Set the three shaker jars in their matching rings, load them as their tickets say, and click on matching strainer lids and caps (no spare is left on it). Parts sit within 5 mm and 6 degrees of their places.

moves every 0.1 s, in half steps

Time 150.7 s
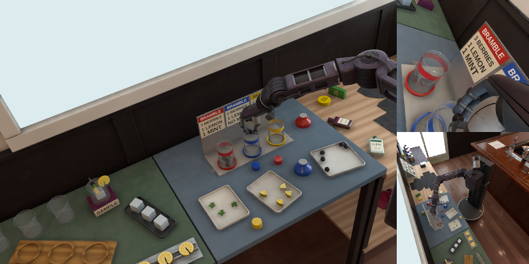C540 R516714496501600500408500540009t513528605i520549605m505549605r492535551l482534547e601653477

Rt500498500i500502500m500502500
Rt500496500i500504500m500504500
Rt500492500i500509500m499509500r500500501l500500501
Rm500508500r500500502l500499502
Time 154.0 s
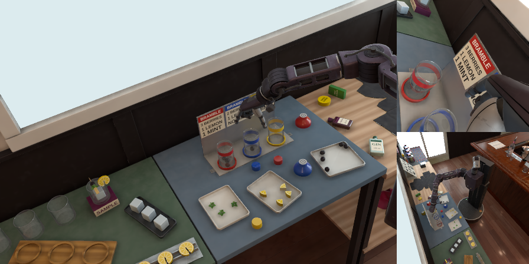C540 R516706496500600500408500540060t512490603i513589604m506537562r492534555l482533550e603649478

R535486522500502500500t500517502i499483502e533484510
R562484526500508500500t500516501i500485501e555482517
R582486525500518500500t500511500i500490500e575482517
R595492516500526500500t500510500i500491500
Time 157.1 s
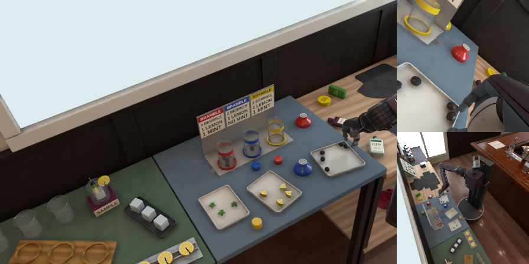C540 R596727483500600500471500596015t513520604i513559605m505536563r492534556l482533550e665656472

R457488485500482500500
R449492483500474500500
R445496481500468500500
R445498479500466500500
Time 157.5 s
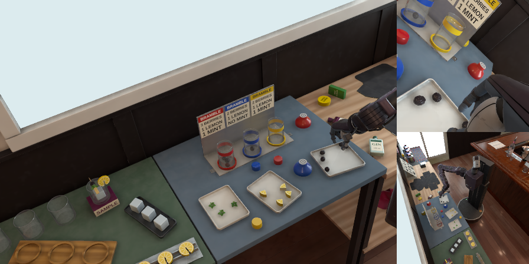C540 R585725480500600500453500588015t513520604i513559605m505536563r492534556l482533550e658656475

R447500481500468500500
R449504481500472500500
R453510483500480500500
R461512486500490500500
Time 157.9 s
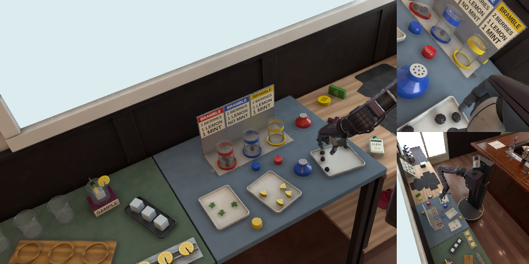C540 R575727477500600500438500579015t513520604i513559605m505536563r492534556l482533550e650657478

R477508491
hold
hold
hold
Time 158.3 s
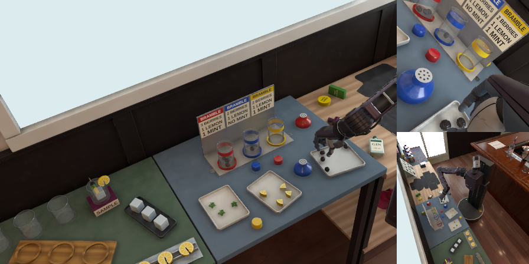C540 R573728476500600500438500579015t513520604i513559605m505536563r492534556l482533550e647657479

hold
R500518496
R500538496
R500540496
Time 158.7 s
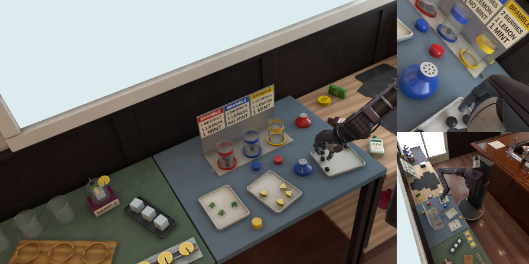C540 R573733476500600500438500579015t513520604i513559605m505536563r492534556l482533550e646659479

R500530498
R500516498
hold
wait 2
Rt500505500i500495500
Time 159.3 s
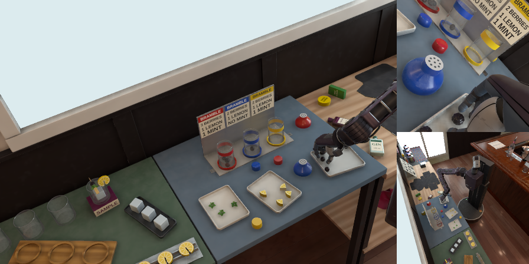C540 R573736476500600500438500579015t513520604i513559605m505536563r492534556l482533550e645662479

hold
Rt500505500i500494500
Rt500504500i500494500
Rt500504500i501494500
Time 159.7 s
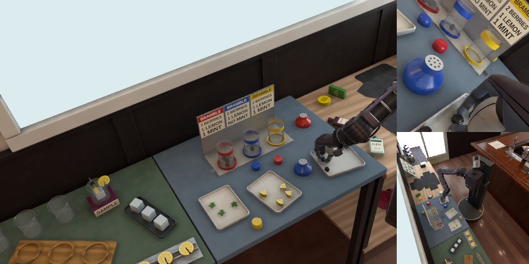C540 R573736476500600500438500579006t513526604i513552606m505536563r492534556l482533550e645662479

Rt500504500i501494500
Rt500503499i501496498r500500499
Rt500503499i500496498m500500498r500500498l500501499
Rm500500497r500500497l500500498
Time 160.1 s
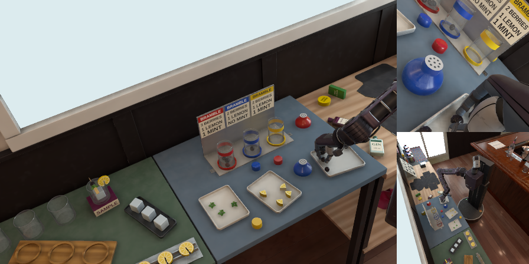C540 R573736476500600500438500579005t513526605i513550605m505537562r492534555l482533550e645662479

Rt500504499l500500498
Rm500500498r500500498l500500498
hold
hold
R500476498e504482502
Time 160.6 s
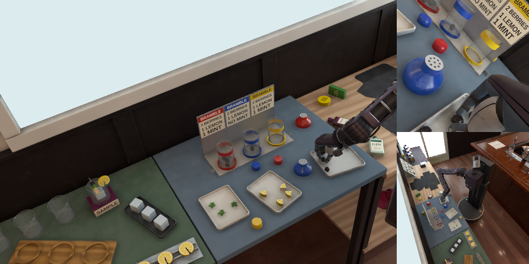C540 R573736476500600500438500579004t513526605i513550605m505537559r492534552l482533547e645662479

R496450500e506470502
R486424505500496500500e508458502
R472410508500490500500e502454502
R451410515500486500500e482452507
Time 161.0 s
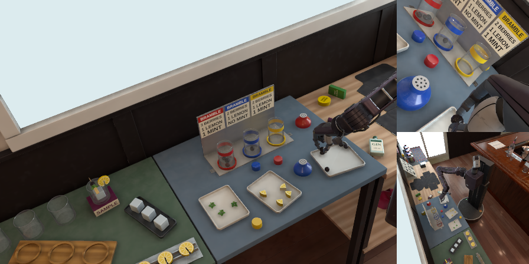C540 R571722477500600500436500577004t513526605i513550605m505537559r492534552l482533547e646654479

R429420520500484500500
R412434527500484500500
R404446530500482500500
R400456532500482500500
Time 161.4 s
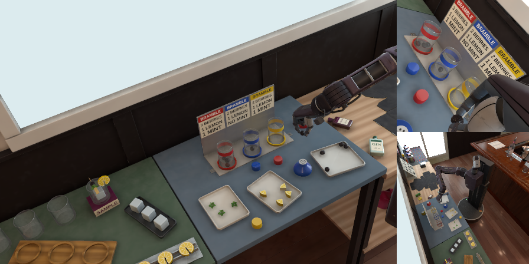C540 R556708482500600500428500570004t513526605i513550605m505537559r492534552l482533547e635645481

R398464532502484500500
R396472534502484500500e416484495
R394482535502484500500e411488489
R394492535500484502500
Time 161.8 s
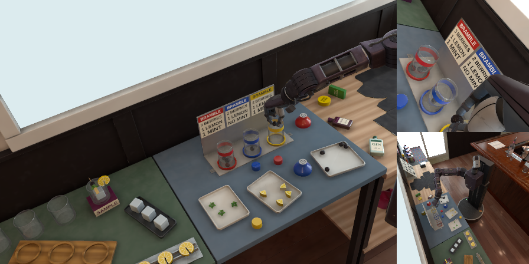C540 R535702489501600500420501560004t513526605i513550605m505537559r492534552l482533547e617642480

R398504532500484502500
R427534522502490502500
R457560513
R484562505
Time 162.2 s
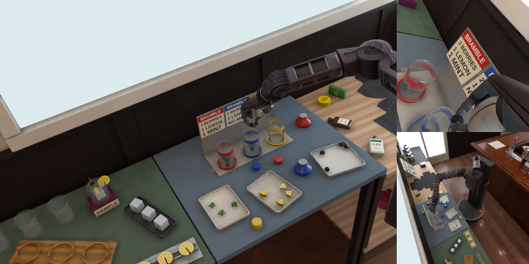C540 R516707496500600500415500553004t513526605i513550605m505537559r492534552l482533547e601647477

R498548502
R502528500
R502510498500500500500
hold
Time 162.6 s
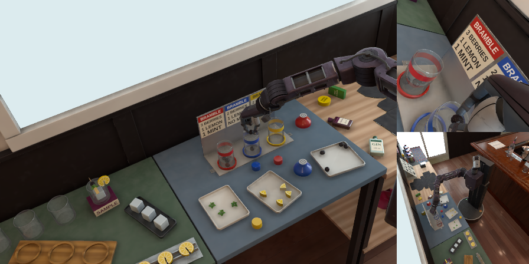C540 R516714496500600500415500553004t513526605i513550605m505537559r492534552l482533547e600651477

R500498498
Rt500503499i500498500m500500499
Rt500501500i500499500
Rt500499500i500501500m500500501
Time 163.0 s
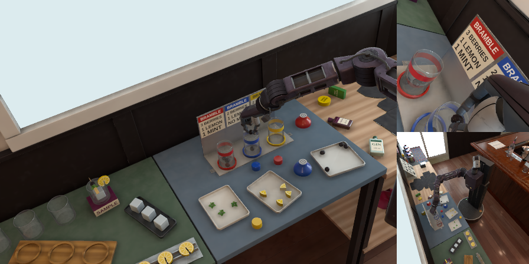C540 R516714496500600500415500553004t513527604i513551606m505537559r492534552l482533547e600651477

Rt500496500i500503499m500500501
Rt500495500i500505500
Rt500494500i500507500m500500501r500500502l500500501
Rt500497500m500500502
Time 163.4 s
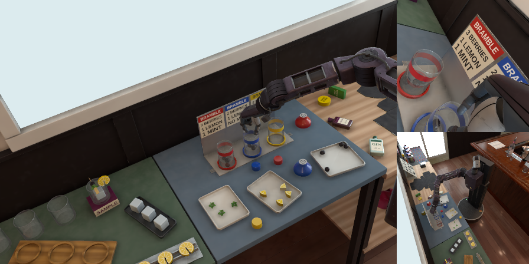C540 R516714496500600500415500553012t513521605i513555605m505537560r492534553l482533547e600651477

Rl500500501
Rr500500502l500500501
Rm500500501l500500501
Rl500500501
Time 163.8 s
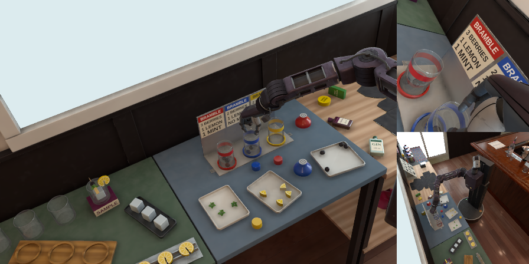C540 R516714496500600500415500553015t513520605i513558605m505537562r492534555l482533549e600651477

Rl500500501
R500494498
R500476498
R506458496
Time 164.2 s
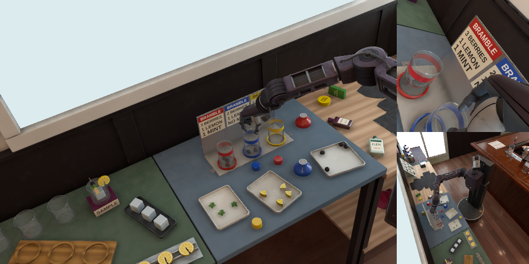C540 R516712496500600500415500553015t513520605i513558605m505537562r492534555l482533550e600650477

R533454490500496500500
R565460484500490500500
R591478480500486500500
R603494478500486500500
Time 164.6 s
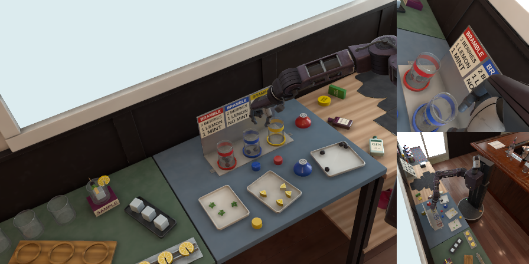C540 R527704494500600500412500548015t513520605i513558605m505537562r492534556l482533550e614645480

R607508475500486498500
R607514475500484498500e604498504
R605522476500484498500
R605528476498484500500
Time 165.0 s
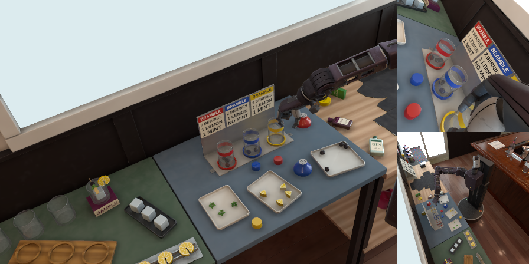C540 R549707489500600501408500538015t513520605i513558605m505537562r492534556l482533550e636645481

R603538478498484500500
R597546478500484498500
R583558481500488498500
R567566484
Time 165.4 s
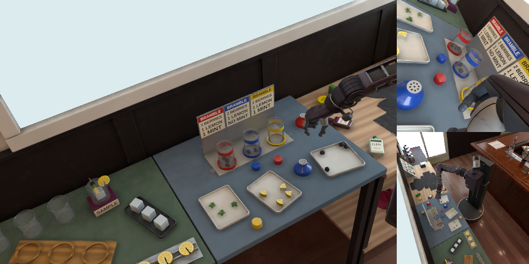C540 R569716485500600500404500529015t513520605i513558605m505537562r492534556l482533550e654650477

R543564489500496500500
R522552495
R508530498
hold
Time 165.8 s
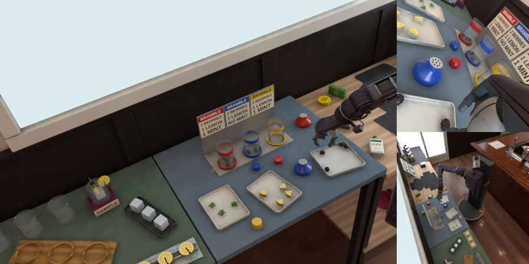C540 R575727484500600500404500527015t513520605i513558605m505537562r492534556l482533550e658654475

hold
hold
R500520498
R502538498
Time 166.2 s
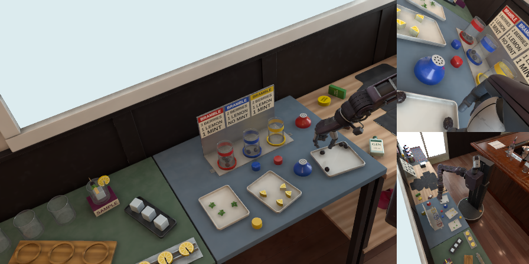C540 R575729483500600500404500527015t513520605i513558605m505537562r492534556l482533550e658655475

R502540500500500498500
R500528498
R498516498
hold
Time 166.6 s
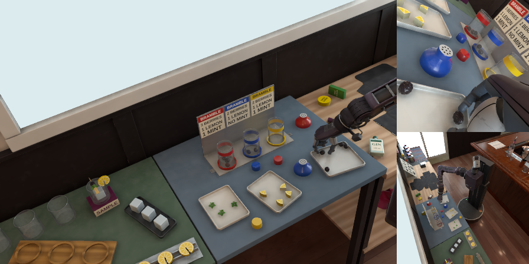C540 R576735484501600500404500527015t513520605i513558605m505537562r492534556l482533550e656658476

hold
hold
hold
hold
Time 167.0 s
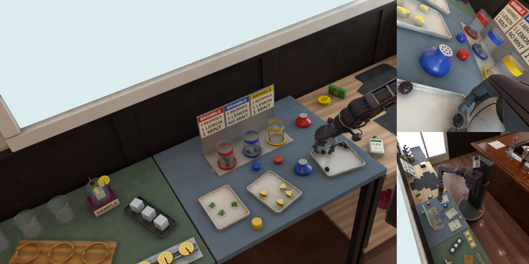C540 R576735484500600500404500527015t513520605i513558605m505537562r492534556l482533550e656658476

hold
R500500498
Rt500505500i500495500
hold
Rt500505500i500495500
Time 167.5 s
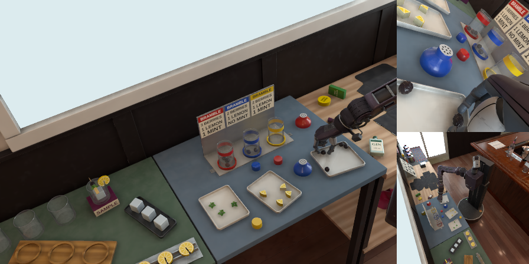C540 R576735484500600500404500527012t513522605i513556606m505537562r492534556l482533550e656658476

Rt500504500i500495500
Rt500505500i500494500
Rt500503499i500496499
Rm500500498r500500498l501500499
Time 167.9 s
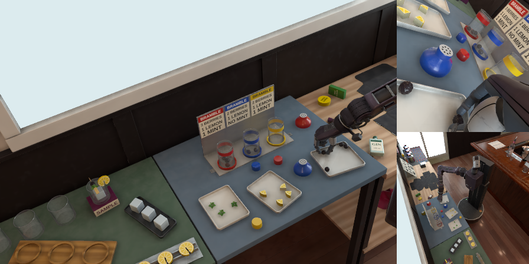C540 R576735484500600500404500527007t513525605i513552606m505537562r492534556l482533550e656658476

Rt500503498m500500497l501500498
Rt500507499i501495499r500500498
Rm500500498r500500498
hold
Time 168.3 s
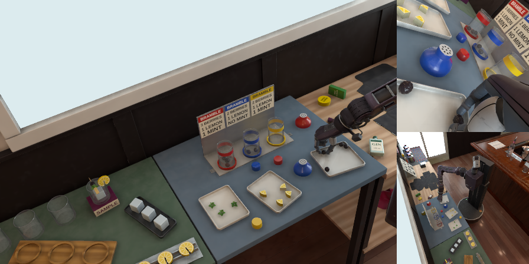C540 R576735484500600500404500527006t512526605i513552606m505537559r492534553l483533548e656658476

R498496498
R498480498
R498458500498502502500e512478497
R492432504500506502500e514468497
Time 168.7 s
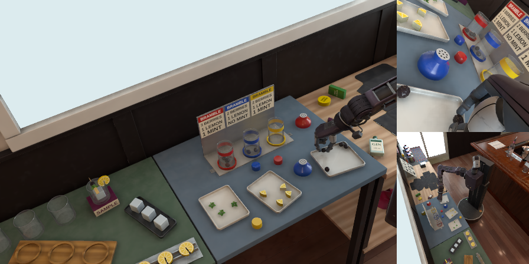C540 R575733484500600500404500527005t512527605i513552606m505537559r492534552l483533548e657656476

R483414509500512500500e506464500
R465412520500516498500e486466507
R450418531500518500500
R434430540500518500500
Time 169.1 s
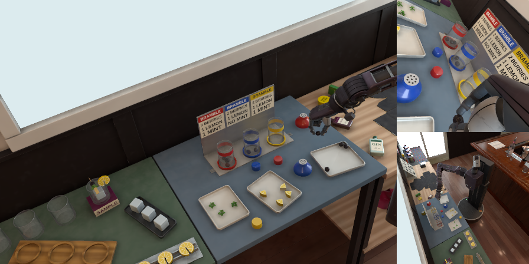C540 R571716487500600500407500536005t512527605i513552606m505537559r492534552l483533548e655649477

R425442547500520500500
R417454551500520500500e419472517
R413464553500520500500
R411474554502520500500
